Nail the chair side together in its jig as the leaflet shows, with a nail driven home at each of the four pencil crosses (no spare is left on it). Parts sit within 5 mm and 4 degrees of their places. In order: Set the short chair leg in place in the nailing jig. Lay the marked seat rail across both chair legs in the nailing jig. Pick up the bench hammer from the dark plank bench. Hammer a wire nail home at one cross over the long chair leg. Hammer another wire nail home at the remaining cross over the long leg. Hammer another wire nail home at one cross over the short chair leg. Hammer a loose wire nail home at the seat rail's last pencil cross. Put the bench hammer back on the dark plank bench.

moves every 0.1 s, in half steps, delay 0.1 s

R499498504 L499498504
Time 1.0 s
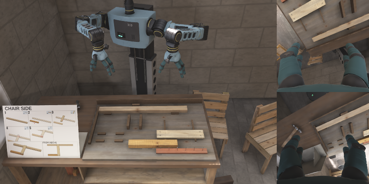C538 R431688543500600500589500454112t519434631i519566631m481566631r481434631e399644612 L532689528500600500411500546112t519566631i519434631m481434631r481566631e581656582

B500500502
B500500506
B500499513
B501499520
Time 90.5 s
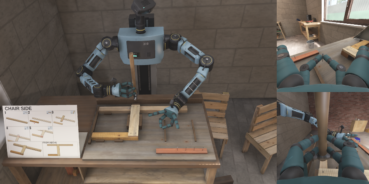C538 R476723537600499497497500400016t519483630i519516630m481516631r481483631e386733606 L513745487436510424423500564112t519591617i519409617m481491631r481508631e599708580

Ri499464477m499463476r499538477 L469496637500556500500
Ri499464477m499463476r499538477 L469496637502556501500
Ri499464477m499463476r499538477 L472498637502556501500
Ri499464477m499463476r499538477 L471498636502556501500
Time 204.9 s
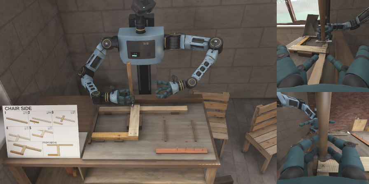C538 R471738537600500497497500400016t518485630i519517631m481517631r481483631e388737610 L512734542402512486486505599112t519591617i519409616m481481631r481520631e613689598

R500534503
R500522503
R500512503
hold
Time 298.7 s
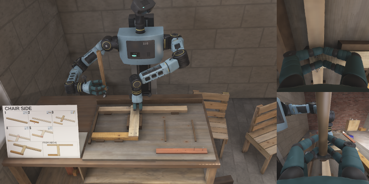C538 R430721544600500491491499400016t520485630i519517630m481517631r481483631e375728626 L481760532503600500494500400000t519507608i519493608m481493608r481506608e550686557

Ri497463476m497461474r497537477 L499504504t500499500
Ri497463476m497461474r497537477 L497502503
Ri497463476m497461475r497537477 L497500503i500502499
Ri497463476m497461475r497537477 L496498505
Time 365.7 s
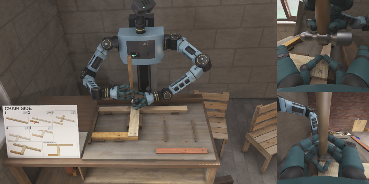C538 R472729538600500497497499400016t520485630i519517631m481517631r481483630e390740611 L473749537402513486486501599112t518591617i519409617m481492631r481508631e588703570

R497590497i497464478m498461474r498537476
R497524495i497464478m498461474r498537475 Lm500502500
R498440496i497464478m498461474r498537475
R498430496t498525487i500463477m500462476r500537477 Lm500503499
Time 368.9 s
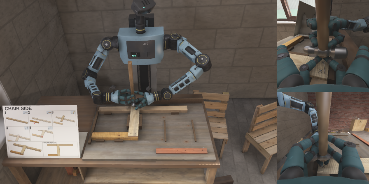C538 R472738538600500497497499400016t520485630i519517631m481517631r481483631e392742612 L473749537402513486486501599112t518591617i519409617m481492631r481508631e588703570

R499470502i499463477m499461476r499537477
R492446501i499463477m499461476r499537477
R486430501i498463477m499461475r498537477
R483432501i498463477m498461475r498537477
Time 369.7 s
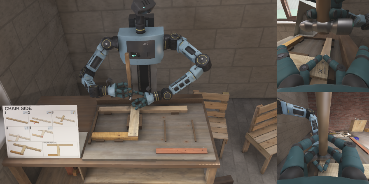C538 R469724537600500497497499400016t520485630i519517631m481517631r481483631e389738610 L473749537402513486486501599112t518591617i519409617m481492631r481508631e588703570

Ri498463477m498461475r498537477
Ri498463477m498461475r498537477
Ri498463477m498461475r498537477
Ri498463477m498461475r498537477 L497498500501502493500
Ri498463477m498461475r498537477 L493500496502502486500
Ri498463477m498461475r498537477 L488500492504504477500
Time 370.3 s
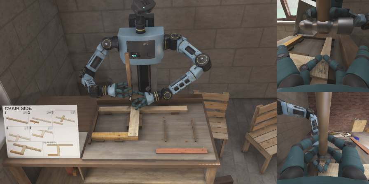C538 R469723537600500497497499400016t520485630i519517631m481517631r481483631e389738610 L473750537402515487487501599112t518591617i519409617m481492631r481508631e588702569

R500496503i498463477m498461475r498537477 L488502490504504474500
Ri498463477m498461475r498537477 L491504492504504477500
Ri498463477m498461475r498537477 L494506495503502484500
Ri498463477m498461475r498537477 L498508499
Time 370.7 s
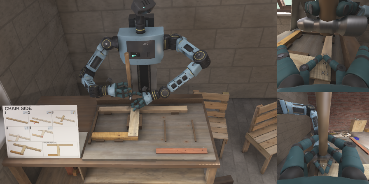C538 R469723537600500497497499400016t520485630i519517631m481517631r481483631e389738610 L471751535405530490489500599112t518591617i519409617m481492631r481508631e582693565

Ri498463477m498461475r498537477 L502508501
Ri498463477m498461475r498537477 L503506503
Ri498463477m498461475r498537477 L503506503
Ri498463477m498461475r498537477 L505502504
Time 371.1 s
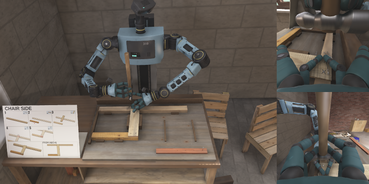C538 R469723537600500497497499400016t520485630i519517631m481517631r481483631e389738610 L471752535405531490489500599112t518591617i519409617m481492631r481508631e582693565

Ri498463477m498461475r498537477 L506500505
Ri498463477m498461475r498537477 L508498507
Ri498463477m498461475r498537477 L508500507
Ri498463477m498461475r498537477 L508500507
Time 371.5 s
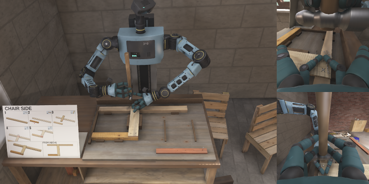C538 R469723537600500497497499400016t520485630i519517631m481517631r481483631e389738610 L472753536405531490489500599112t518591617i519409617m481492631r481508631e583693566

Ri498463477m498461475r498537477 L508500507
Ri498463477m498461475r498537477 L506498505
Ri498463477m498461475r498537477 L505498504
Ri498463477m498461475r498537476
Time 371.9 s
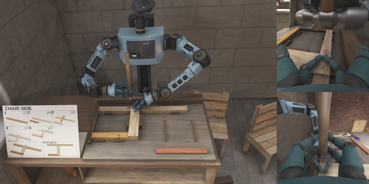C538 R469723537600500497497499400016t520485630i519517631m481517631r481483631e389738610 L473753536405531490489500599112t518591617i519409617m481492631r481508631e584693566

Ri498463477m498461475r498537476
Ri498463477m498461475r498537476
Ri498463477m498461475r498537477
Ri498463477m498461475r498537477
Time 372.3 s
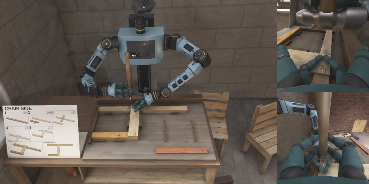C538 R469723537600500497497499400016t520485630i519517631m481517631r481483631e389738610 L473753536405531490489500599112t518591617i519409617m481492631r481508631e584693566

Ri498463477m498461475r498537476
Ri498463477m498461475r498537476
Ri498463477m498461475r498537476 L502498504
Ri498463477m498461475r498537476 L505498504
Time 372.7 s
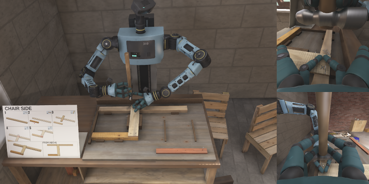C538 R469723537600500497497499400016t520485630i519517631m481517631r481483630e389738610 L473753536405531490489500599112t518591617i519409617m481492631r481508631e584693566

Ri498463477m498461475r498537476
Ri498463477m498461475r498537477 L506500502
Ri498463477m498461475r498537477 L509500502
Ri498463477m498461475r498537477 L509500502
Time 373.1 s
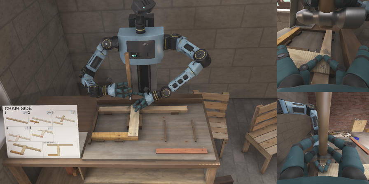C538 R469723537600500497497499400016t520485630i519517631m481517631r481483631e389738610 L474753536405531490489500599112t518591617i519409617m481492631r481508631e584692566

Ri498463477m498461475r498537477 L509498502
Ri497463477m498461475r498537477 L507498504
Ri497463477m498461475r497537477 L507498504
Ri497463477m497461475r497537477 L509500502
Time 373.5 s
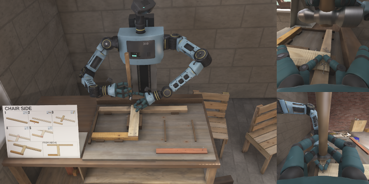C538 R469723537600500497497499400016t520485630i519517631m481517631r481483631e389738610 L475753536405531490489500599112t518591617i519409617m481492631r481508631e585692567

Ri497463477m497461475r497537477 L509500502
Ri497463477m497461475r497537477
Rt500524488i497463477m497461475r497537477 L505498504
Ri497463477m497461475r497537477
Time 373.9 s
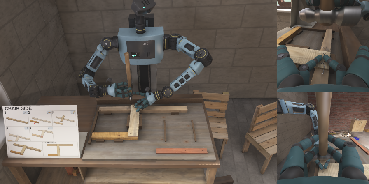C538 R469723537600500497497499400016t520485630i519517631m481517631r481483631e389738610 L476753536405531490489500599112t518591617i519409617m481492631r481508631e586691567

Ri497463477m497461475r497537477
Ri497463477m497461475r497537477
Ri497463477m497461475r497537477
Ri497463477m497461475r497537477
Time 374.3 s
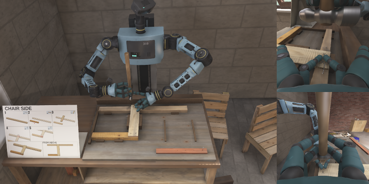C538 R469723537600500497497499400016t520485630i519517631m481517631r481483631e389738610 L477753536405531490489500599112t518591617i519409617m481492631r481508631e586691567

Ri497463477m497461475r497537477
Ri497463477m497461475r497537477 L502498501
Ri497463477m497461475r497537477 L502496501
Ri497463477m497461475r497537477 L502492501
Ri497463477m497461475r497537477 L503490503500502500500
Ri497463477m497461475r497537477 L509490505500506500500
Ri497463477m497461475r497537477 L516492506500508500500
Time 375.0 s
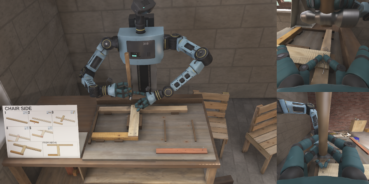C538 R469723537600500497497499400016t520485630i519517631m481517631r481483631e389738610 L477751536405531491490500600112t518591617i519409617m481492631r481508631e586689567

Ri497463477m497461475r497537477 L525496505500512500500
Ri497463477m497461475r497537477 L527498505500512500500
Ri497463477m497461475r497537477 L530498505498514499500
Ri497463477m497461475r497537477 L527498505498514499500
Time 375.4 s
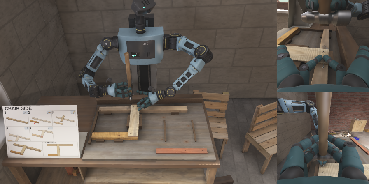C538 R469723537600500497497499400016t520485630i519517631m481517631r481483631e389738610 L481751537405531497496500600112t518591617i519409617m481492631r481508631e586686567

Ri497463477m497461475r497537477 L523498507500512500500
Ri497463477m497461475r497537477 L516498506500508500500
Ri497463477m497461475r497537477
Ri497463477m497461475r497537477
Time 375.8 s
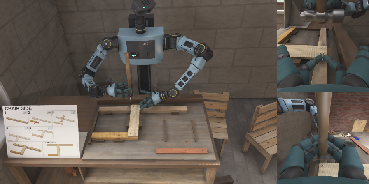C538 R469723537600500497497499400016t520485630i519517631m481517631r481483631e389738610 L485751538405531503503500600112t518591617i519409617m481492631r481508631e585682568

Ri497463477m497461475r497537476
Ri497463477m497461475r497537476
Ri497463477m497461475r497537477
Ri497463477m497461475r497537477 Lm500496500r500504500
Ri497463477m497461475r497537477
Ri497463477m497461475r497537476
Ri497463477m497461475r497537476
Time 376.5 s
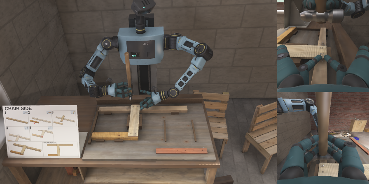C538 R469723537600500497497499400016t520485630i519517631m481517631r481483631e389738610 L485751538405531503503500600112t518591617i519409617m481489631r481511631e585682568

Ri497463477m497461475r497537477
Ri497463477m497461475r497537477
Ri497463477m497461475r497537477
Ri497463477m497461475r497537476
Ri497463477m497461475r497537476
Ri497463477m497461475r497537477
Ri497463477m497461475r497537477
Ri497463477m497461475r497537476
Ri497463477m497461475r497537476
Ri496463477m497461475r497537476
Rt501524488i496463477m497461475r496537476 L502500501
Ri496463477m497461475r496537476 L502502501
Ri496463477m496461475r496537476 L500506503
Rt500524488i496463477m496461475r496537476 L500508503
Ri496463477m496461475r496537476 L500510503
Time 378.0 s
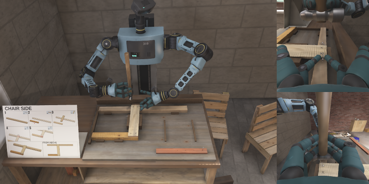C538 R469723537600500497497499400016t520485630i519517631m481517631r481483631e389738610 L485751538405531503503500600112t518591617i519409617m481488631r481512631e585683567

Ri496463477m496461475r496537476 L502512501
Ri496463477m497461475r496537476 L502510501
Ri496463477m497461475r496537476 L500508503
Ri496463477m497461475r496537476 L500504503
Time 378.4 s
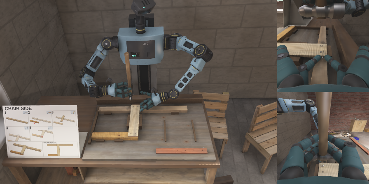C538 R469723537600500497497499400016t520485630i519517631m481517631r481483631e389738610 L485754538405531503503500600112t518591617i519409617m481488631r481512631e585684567

Ri496463477m497461475r496537476
Ri496463477m497461475r496537476 Lr500501500
Ri496463477m497461475r496537476 Lr500502500
Ri496463477m496461475r496537476
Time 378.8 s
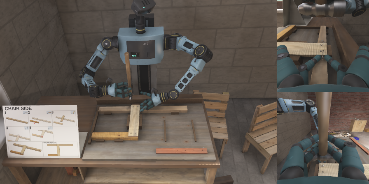C538 R469723537600500497497499400016t520485630i519517631m481517631r481483631e389738610 L485754538405531503503500600112t518591617i519409617m481488631r481512631e585685567

Ri496463477m496461475r496537476
Ri496463477m496461475r496537476 Lr500502501
Ri496463476m496461474r496537476 Lr500501501
Ri496463476m496461474r496537476 L499500502
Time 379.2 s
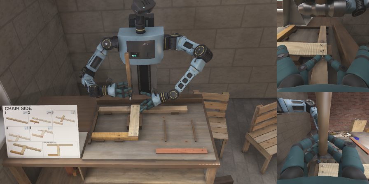C538 R469723537600500497497499400016t520485630i519517631m481517631r481483631e389738610 L485754538405531503503500600112t518591617i519409617m481488631r481513631e585685567

Ri496463477m496461475r496537476 Lr500500501
Ri496463477m496461475r496537476 Lr500499501
Ri496463476m496461474r496537476 Lr500498501
Ri496463476m496461474r496537476 Lr500498500
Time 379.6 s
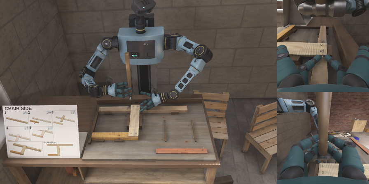C538 R469723537600500497497499400016t520485630i519517631m481517631r481483631e389738610 L485754538405531503503500600112t518591617i519409617m481488631r481513632e584685567

Ri496463476m496461474r496537476
Ri496463476m496461474r496537476 Lr500499498
Ri496463476m496461474r496537476 Lm500504501r500497499
Ri496463476m496461474r496537476 Lm500504500r500493498
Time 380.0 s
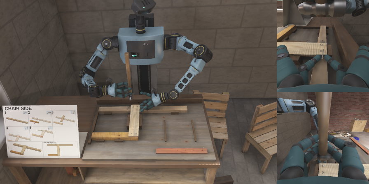C538 R469723537600500497497499400016t520485630i519517630m481517631r481483631e389738610 L485754538405531503503500600112t518591617i519409617m481488631r481511631e584685567

Ri496463476m496461474r496537476 Lr500494500
Ri496463476m496461474r496537476 Lm500504500r500497500
Ri496463476m496461474r496537476 Lm500505500r500500501
Ri496463476m496461474r496537476 Lm500506499r500502501
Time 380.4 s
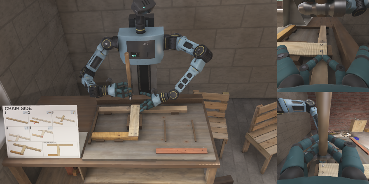C538 R469723537600500497497499400016t520485630i519517630m481517631r481483631e389738610 L485754538405531503503500600112t518591617i519409617m481491632r481507631e584685567

Ri496463476m496461474r496537476 Lm500506499r500502501
Ri496463476m496461474r496537476 Lm500505498r500502500
Ri496463476m496461474r496537476 Lm500504497
Ri496463476m496461474r496537476 Lm500501498r500501499
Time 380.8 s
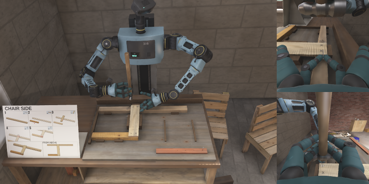C538 R469723537600500497497499400016t520485630i519517630m481517631r481483631e389738610 L485754538405531503503500600112t518591617i519409617m481494632r481509632e584685567

Ri496463476m496461474r496537476 Lm500498499r500499499
Ri496463476m496461474r496537476 Lm500496499r500497499
Ri496463476m496461474r496537476 Lm500496500r500496499
Ri496463477m496461475r496537476 Lm500498500r500495499
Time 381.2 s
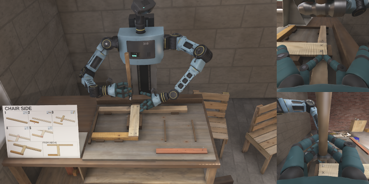C538 R469723537600500497497499400016t520485630i519517630m481517631r481483631e389738610 L485754538405531503503500600112t518591617i519409617m481491630r481508631e584685567

Ri496463477m496461475r496537476 Lm500501501r500498500
Ri496463477m496461475r496537476 Lr500501501
Ri496463477m496461475r496537476 Lm500504501r500503501
Ri496463477m496461475r496537476 L500496503m500506501r500504502
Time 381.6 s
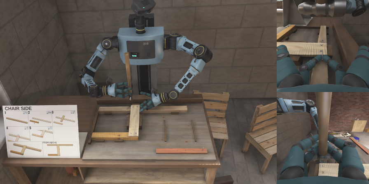C538 R469723537600500497497499400016t520485630i519517631m481517631r481483631e389738610 L485754538405531503503500600112t518591617i519409617m481490631r481507631e584685567

Ri496463477m496461475r496537476 L500494503m500507500r500504501
Ri496463477m496461475r496537476 L497490503r500503501
Ri496463477m496461475r496537476 L497484503m500504498r500501500
Ri496463477m496461475r496537476 L495478503m500498498r500498499
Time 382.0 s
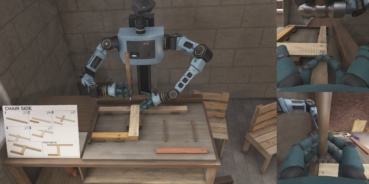C538 R469723537600500497497499400016t520485630i519517631m481517631r481483631e389738610 L485753538405531503503500600112t518591617i519409617m481495632r481511632e585684567

Ri496463477m496461475r496537476 L492474503m500494500r500495498
Ri496463477m496461475r496537476 L490470502m500494499r500491496
Ri496463477m496461475r496537476 L487468502500500503500m500494499
Ri496463477m496461475r496537476 L482472503500496506500m500499500r500498500
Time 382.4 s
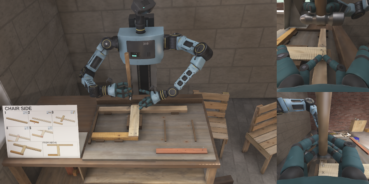C538 R469723537600500497497499400016t520485630i519517631m481517631r481483631e389738610 L483749538405531503503500600112t518591617i519409617m481490631r481507630e585682567

Ri496463477m496461475r496537476 L479478503499494510500m500503500r500502501
Ri496463477m496461475r496537476 L475486502498488514500m500507500r500505503
Ri496463477m496461475r496537476 L472494502499484520500m500505500r500503502
Ri496463477m496461475r496537476 L469496502499482523500m500505500r500503502
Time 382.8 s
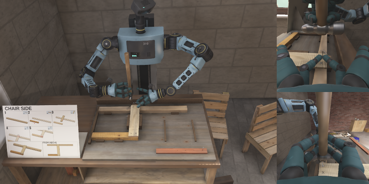C538 R469723537600500497497499400016t520485630i519517631m481517631r481483631e389738610 L478745538403523497497500600112t518591617i519409617m481492631r481509632e586686568

Ri496463477m496461475r496537476 L470498501499482523500r500501500
Rt500523489i496463477m496461475r496537476 L476498500497484519500m500502499r500499499
Ri496463477m496461475r496537476 L483500501498488514500m500500499r500497498
Ri496463477m496461475r496537476 Lm500497499r500496497
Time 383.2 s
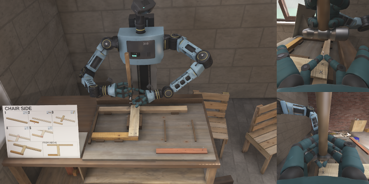C538 R469723537600500497497499400016t520485630i519517631m481517631r481483631e389738610 L474745537402513488488500599112t518591617i519409617m481494631r481510632e588696569

Ri496463477m496461475r496537476 Lm500495499r500495497
Ri496463477m496461475r496537476 Lm500495499r500495497
Ri496463477m496461475r496537476
Ri496463477m496461475r496537476 Lm500501500r500499500
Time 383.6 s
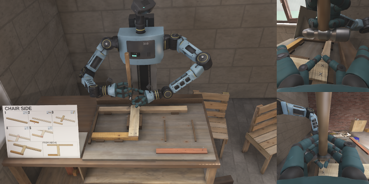C538 R469723537600500497497499400016t520485630i519517631m481517631r481483631e389738610 L473745537401511486486500599112t518591617i519409617m481489630r481506629e589700570

Ri496463477m496461475r496537476 L500498503m500503501r500502502
Ri496463477m496461475r496537476
Ri496463477m496461475r496537476
Ri496463477m496461475r496537476 Lm500502500r500501501
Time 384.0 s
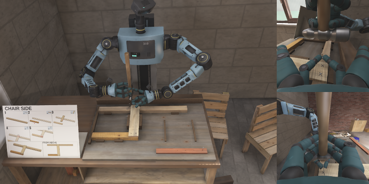C538 R469723537600500497497499400016t520485630i519517631m481517631r481483631e389738610 L473745537401510486486500599112t518591617i519409617m481490631r481508631e589700570

Ri496463477m496461475r496537476
Ri496463477m496461475r496537476
Ri496463477m496461475r496537476
Ri496463477m496461475r496537476
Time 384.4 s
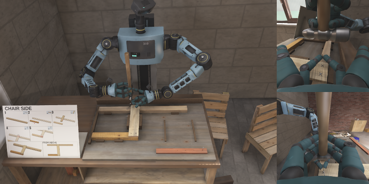C538 R469723537600500497497499400016t520485630i519517631m481517631r481483631e389738610 L473745537401510486486500599112t518591617i519409617m481491631r481509632e589700570

Ri496463477m496461475r496537476
Ri496463477m496461475r496537476 L503498503
Ri496463477m496461475r496537476 L511498502500498497500
Ri496463477m496461475r496537476 L524500502501498496500
Ri496463477m496461475r496537476 L540500503501500493500
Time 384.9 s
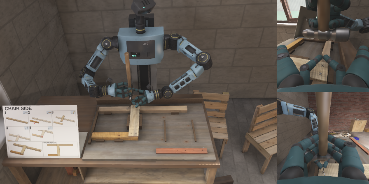C538 R469723537600500497497499400016t520485630i519517631m481517631r481483631e389738610 L474745537402511486486500599112t518591617i519409617m481491631r481509632e590699571

Ri496463477m496461475r496537476 L551502502502500491500
Ri496463477m496461475r496537476 L557500501501500490500
Ri496463477m496461475r496537476 L557500501501500490500
Ri496463477m496461475r496537476 L557502501501500490500
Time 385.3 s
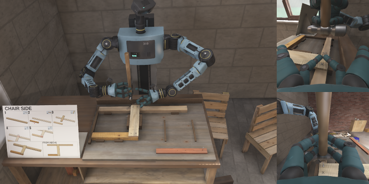C538 R469723537600500497497499400016t520485630i519517631m481517631r481483631e389738610 L483745537402517486485500599112t518591617i519409617m481491631r481509632e595693574

Ri496463477m496461475r496537476 L550506500502500491500
Ri496463477m496461475r496537476 L536514501501500493500
Ri496463477m496461475r496537476 L520522501
Ri496463477m496461475r496537476 L509530502
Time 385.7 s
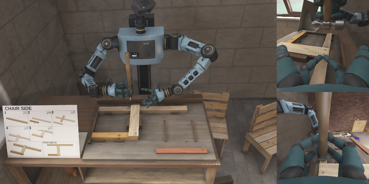C538 R469723537600500497497499400016t520485630i519517631m481517631r481483631e389738610 L491747537403521486485500599112t518591617i519409617m481491631r481509632e598690576

Ri496463477m496461475r496537476 L502532501
Ri496463477m496461475r496537476 L496526502
Ri496463477m496461475r496537476 L493518502501500498500
Ri496463477m496461475r496537476 L490510502
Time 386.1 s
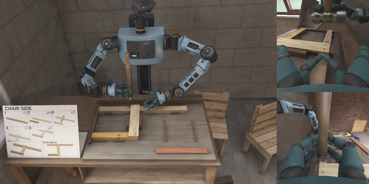C538 R469723537600500497497499400016t520485630i519517631m481517631r481483631e389738610 L492752537403522486486500599112t518591617i519409617m481491631r481509632e596693575

Ri496463477m496461475r496537476 L489504501500500500500
Ri496463477m496461475r496537476 L489500501499500502500
Ri496463477m496461475r496537476 L492496501
Ri496463477m496461475r496537476 L492494501499500504500
